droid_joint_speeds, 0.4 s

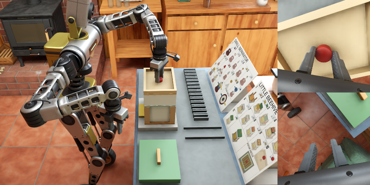R joints 100 91 -90 120 -85 98 -41, 320 -399 1054, 0 0 -100, 94 -34 0, 30. L joints 110 3 -104 75 -68 84 48, 457 -39 1080, 0 0 -100, -34 -94 0, 34. Torso joints 464. Base. Camera 597 -1172 1877, -17 77 -61, 98 19 -4

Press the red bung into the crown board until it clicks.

[0.00, 0.00, 0.00, 0.00, 0.00, 0.00, 0.00, 0.72, -0.03, 0.01, -0.02, 0.02, -0.02, -0.03, 0.01, 0.78, -0.001, 0.000, 0.000, 0.000]
